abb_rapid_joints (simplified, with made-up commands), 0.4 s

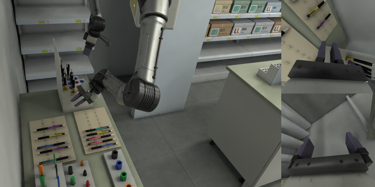R joints 64 48 -125 128 19 -71 114, 303 -220 143, 31 -4 -95, 13 99 0, 94. L joints 11 52 -74 119 -27 -73 -32, 338 257 119, 75 15 -64, 61 -54 58, 17. Torso joints 566. Base. Camera 249 1186 871, -17 -79 -59, -98 12 12
T_ROB_R: MoveAbsJ [64.3,47.9,-125.2,128.3,19.5,-70.6,113.8], v10, fine, tool0;
T_ROB_R: g_MoveTo 94.0;
T_ROB_L: MoveAbsJ [11.1,52.1,-73.7,119.3,-27.4,-73.1,-31.5], v10, fine, tool0;
T_ROB_L: g_MoveTo 17.1;
Set_torso [566.2];
Set_base [0.0,0.0,0.0];

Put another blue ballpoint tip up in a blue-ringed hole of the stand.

T_ROB_L: MoveAbsJ [7.0,55.1,-61.1,115.9,-9.6,-64.5,-5.5], v150, fine, tool0;
